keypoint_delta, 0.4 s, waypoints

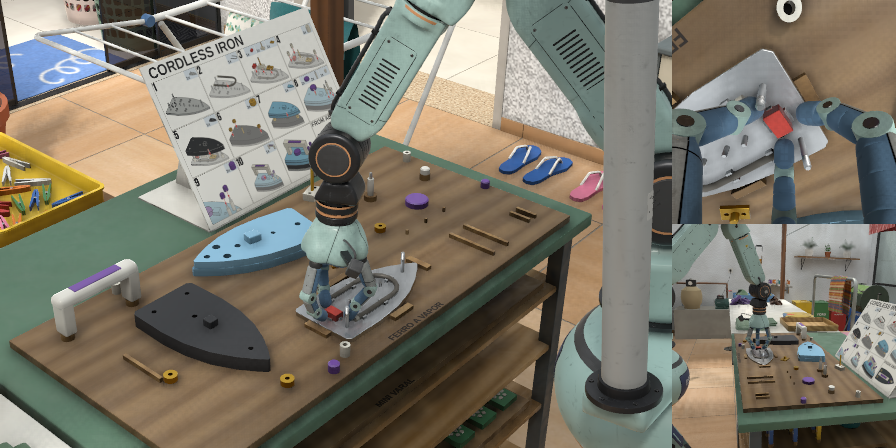R -7 871 1250, -5 100 -6, -97 -3 23, 33, tips 0 -27 146, 17 10 144, -23 13 146. Base. Camera 912, 0 50 86, 100 0 0

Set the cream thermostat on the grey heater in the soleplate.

R500497500505499499495499501t500500500i505503502m499500500
